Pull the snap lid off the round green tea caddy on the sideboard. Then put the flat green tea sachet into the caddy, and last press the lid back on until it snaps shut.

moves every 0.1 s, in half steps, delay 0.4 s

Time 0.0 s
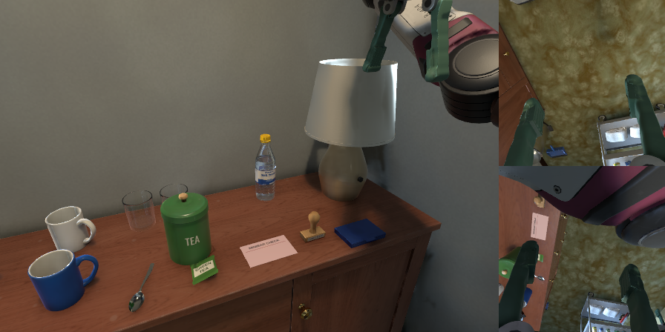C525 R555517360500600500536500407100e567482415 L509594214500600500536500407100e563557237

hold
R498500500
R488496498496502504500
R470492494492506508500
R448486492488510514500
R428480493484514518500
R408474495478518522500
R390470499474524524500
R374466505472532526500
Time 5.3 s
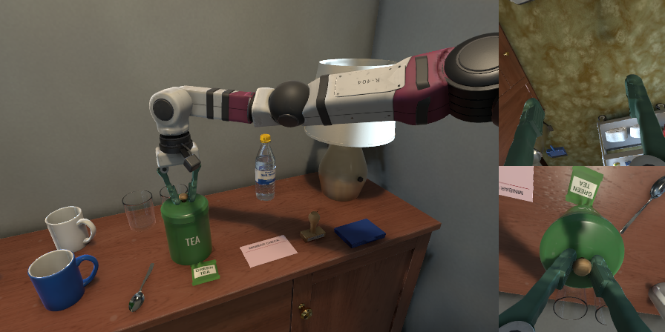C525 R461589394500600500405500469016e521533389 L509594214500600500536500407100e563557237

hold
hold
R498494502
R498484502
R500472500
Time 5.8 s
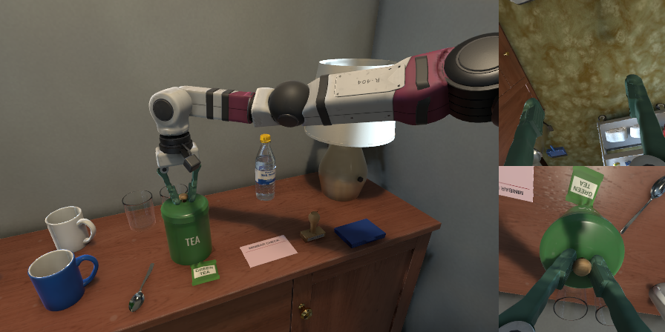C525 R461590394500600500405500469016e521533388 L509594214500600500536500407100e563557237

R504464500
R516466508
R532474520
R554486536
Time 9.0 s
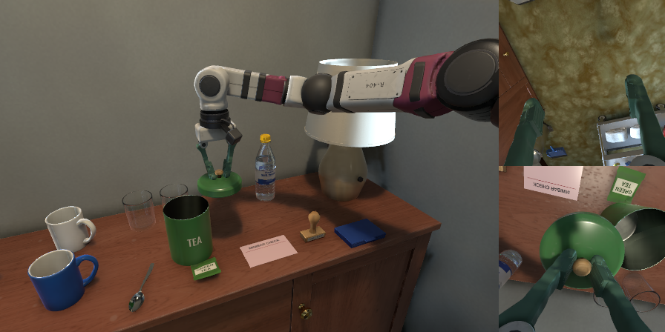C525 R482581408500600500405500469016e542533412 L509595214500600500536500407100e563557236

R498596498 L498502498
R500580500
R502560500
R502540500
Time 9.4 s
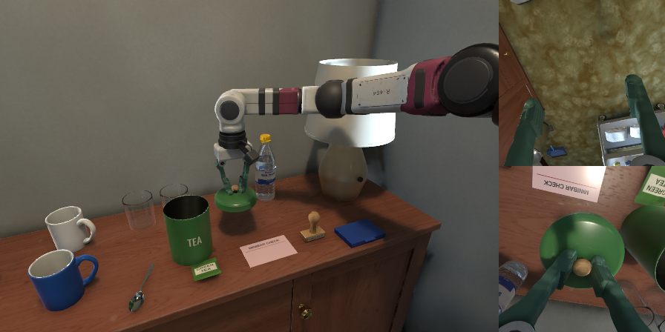C525 R490601413500600499405500469016e549543414 L509594214500600500536500407100e563557236

R500526500502500502516
R500512498
R500502500500500500500
hold
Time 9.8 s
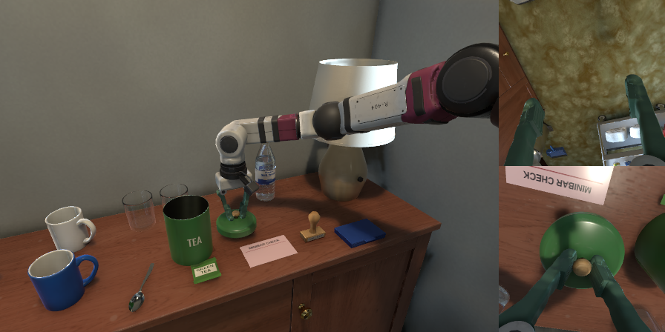C525 R490617413500600499405500469016e548550411 L509594214500600500536500407100e563557236

hold
hold
hold
hold
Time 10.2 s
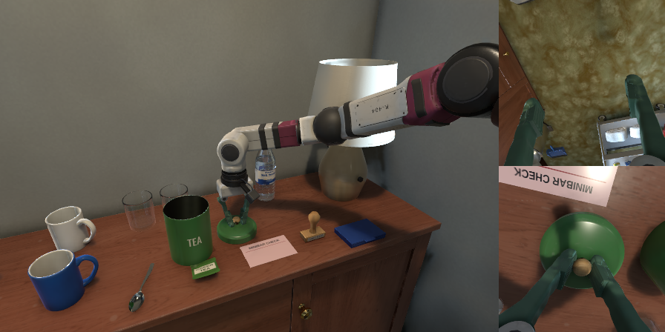C525 R490620413500600500405500469016e548552409 L509594214500600500536500407100e563557237

hold
hold
hold
hold
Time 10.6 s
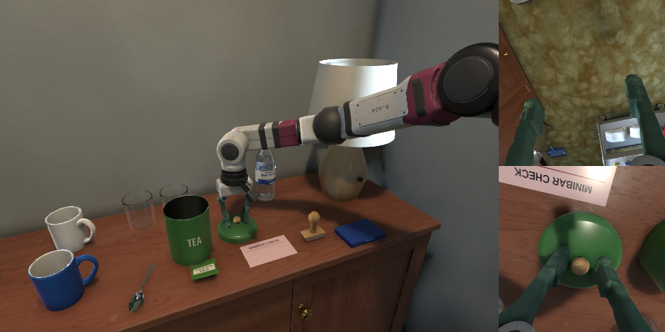C525 R490620413500600500405500469032e548551409 L509594214500600500536500407100e563557237

hold
hold
hold
hold
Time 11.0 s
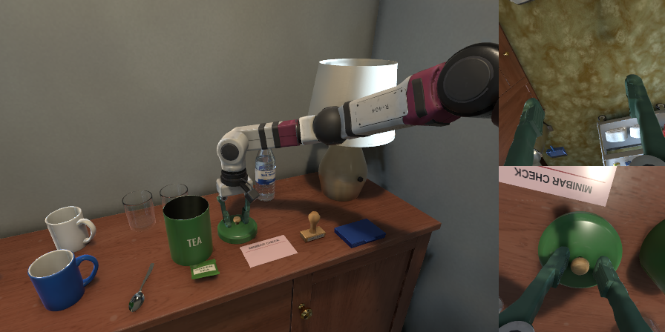C525 R490620413500600500405500469032e548551409 L509594214500600500536500407100e563557237

hold
hold
R502482502
R502460496502500500540
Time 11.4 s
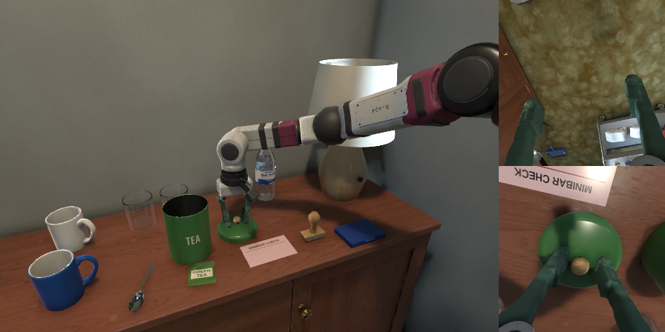C525 R490620413500600500405500469032e548551409 L509594214500600500536500407100e563557237

R506448474502500500540
R514450448504500502540
R519470422506500502540
R521492406506500500540
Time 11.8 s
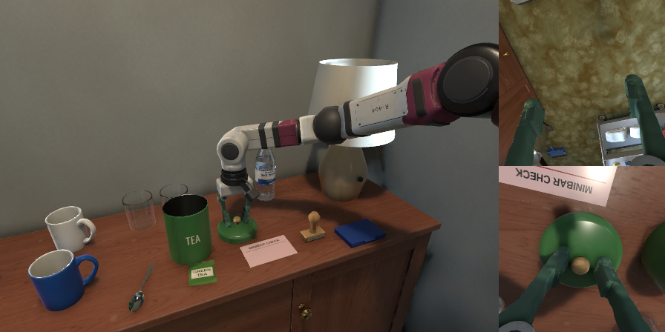C525 R490618413500600500405500469032e548551410 L509594214500600500536500407100e563557237

R503504400506500500540
R479506402508500502532
R453506412508500502500
R435504424508500502500
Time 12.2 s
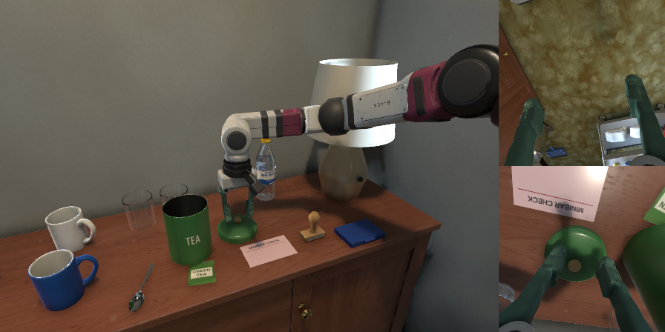C525 R493609400498600505405500469048e551550413 L509594214500600500536500407100e563557237

R434504442506500502500
R440502456506500502500
R456502472506500504500
R474500484506500504500
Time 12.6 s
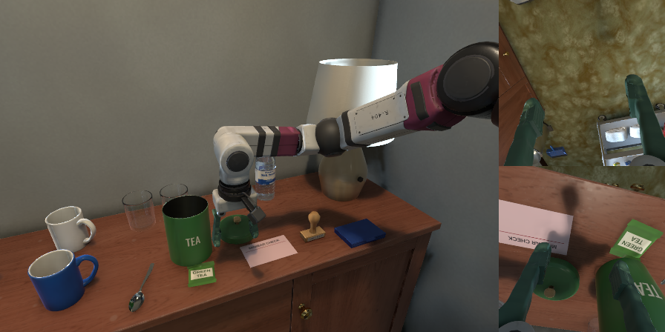C525 R489610382497599510405500469079e544558402 L509594214500600500536500407100e563557237

R488500494
hold
hold
R494522502500506502494
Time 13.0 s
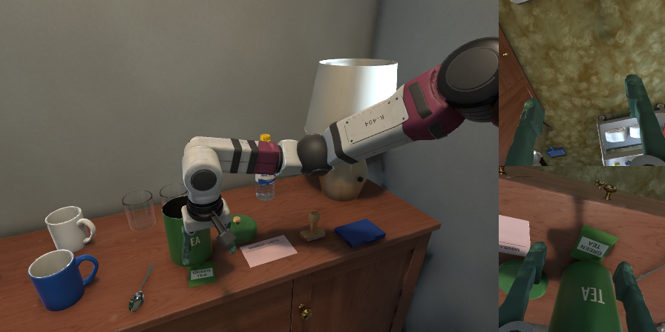C525 R476611372496599515405501469084e534560387 L509594214500600500536500407100e563557237

R488546502500512502500
R486558502500514500500
R488558504500512500500
R494546504500508500500
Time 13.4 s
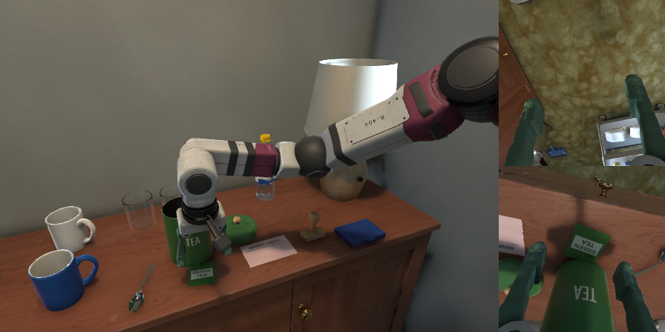C525 R474611371495599516405500469084e532560386 L509594214500600500536500407100e563557237

R498530504
R500512502500500502500
R500502502
R500502502500500500460
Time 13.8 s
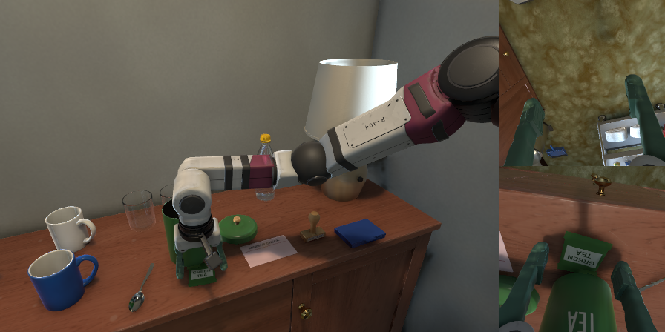C525 R472622372497599517402501478078e531562380 L509594214500600500536500407100e563557237

R500502502500500500460
R500502502500500500460
hold
hold
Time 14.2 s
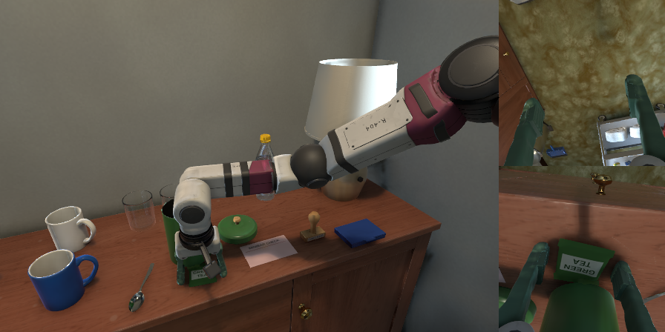C525 R472626372497599517402500480078e531562379 L509594214500600500536500407100e563557237

R500502500500500500460
R500502500500500500460
R498502500500500500460
R498504500500500500490
R500506502500500500490
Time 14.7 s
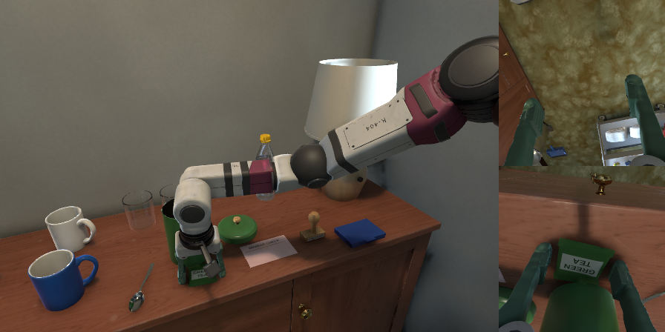C525 R472626372496599517402500480069e531562379 L509594214500600500536500407100e563557237

R500504502500500498490
R502504502500500498490
R500504500502500500490
R500504502502500500490
